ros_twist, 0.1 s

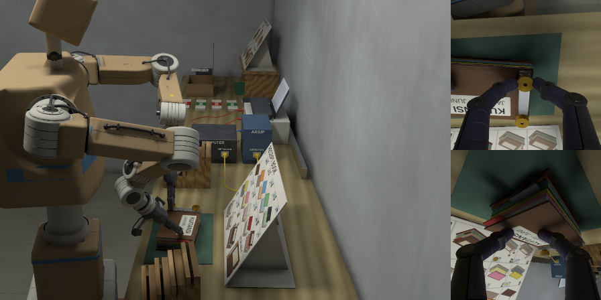R 313 -13 65, 54 36 -76, -55 84 1, 32, tips 0 -25 146, 0 24 146. L 319 129 76, 0 0 -100, 19 98 0, 17, tips 0 17 146, 0 -18 146. Base. Camera 192 -1340 859, 19 91 -37, 98 -19 2

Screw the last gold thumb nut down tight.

right_twist: {linear: {x: 0.000, y: 0.000, z: 0.000}, angular: {x: 0.00, y: 0.00, z: 0.00}}
right_gripper: {position: 0.038}
right_thumb: {thumb_x: 0.000, thumb_y: 0.000, thumb_z: 0.000}
right_index: {index_x: 0.000, index_y: 0.013, index_z: 0.007}
left_twist: {linear: {x: 0.000, y: 0.000, z: 0.000}, angular: {x: 0.00, y: 0.01, z: -1.98}}
left_gripper: {position: 0.003}
left_thumb: {thumb_x: 0.000, thumb_y: 0.000, thumb_z: 0.000}
left_index: {index_x: 0.000, index_y: 0.000, index_z: 0.000}
cmd_vel: {linear: {x: 0.000, y: 0.000}, angular: {z: 0.00}}
